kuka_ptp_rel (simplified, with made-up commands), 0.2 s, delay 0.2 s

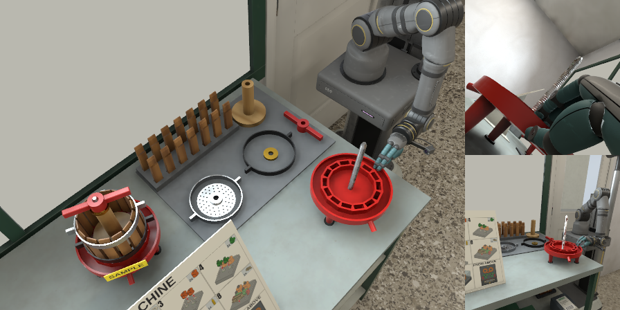R joints -72 41 -2 131 70 -92 -7, 370 272 66, 86 0 -52, 52 0 86, 4, tips 15 34 103, 17 54 106, 5 47 106. Torso joints 532. Base. Camera 1070 502 1024, -38 -46 -80, -72 69 -6

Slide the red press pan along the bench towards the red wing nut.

PTP_REL {A1 0.32, A2 0.76, A3 -0.26, A4 -0.26, A5 -0.43, A6 0.17, A7 0.52}
GRIP(0.0)
SET_middle({middle_x 0.0, middle_y -1.5, middle_z -0.2})
